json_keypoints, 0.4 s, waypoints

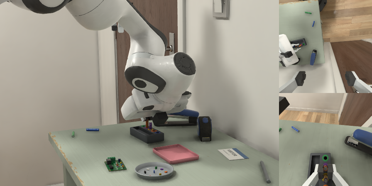R 659 4 860, -15 73 -67, 98 20 0, 8. L 618 203 1120, 0 0 -100, 0 100 0, 80. Camera 275 -1311 1217, 26 94 -20, 96 -27 -3
{"right": {"points": [677.3, -83.5, 940.3, 645.5, 1.1, 860.1, 672.5, 6.7, 860.0]}, "left": {"points": [618.4, 203.2, 1239.6, 618.4, 253.2, 1119.6, 618.4, 153.2, 1119.6]}}

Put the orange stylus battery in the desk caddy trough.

{"right": {"points": [664.9, -71.7, 971.1, 639.5, 0.2, 877.9, 659.1, 4.3, 877.9]}, "left": {"points": [618.5, 203.3, 1239.6, 618.5, 253.3, 1119.6, 618.5, 153.3, 1119.6]}}
